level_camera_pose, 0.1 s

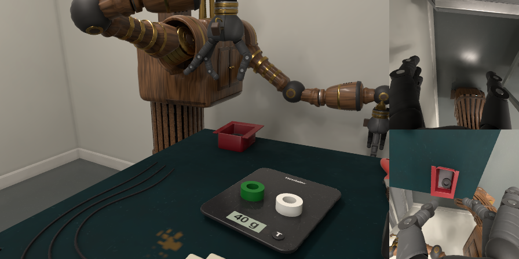R 77 99 785, -1 100 5, -96 -2 29, 48, tips 0 -42 145, 23 99 133, 0 24 147, -23 99 133. L 726 472 1125, 0 100 0, -55 0 -84, 126, tips 0 76 145, 23 -74 147, 0 -74 147, -23 -74 147. Camera 1077, -1 30 95, 100 3 0
R519525446499600505404498529048t500500500i500500500m500500500r500500500 L681618531500600500445500416126t500500500i500500500m500500500r500500500

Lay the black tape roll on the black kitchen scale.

R521528446497600505400497494030t500512500i500503497m500492500r500503497
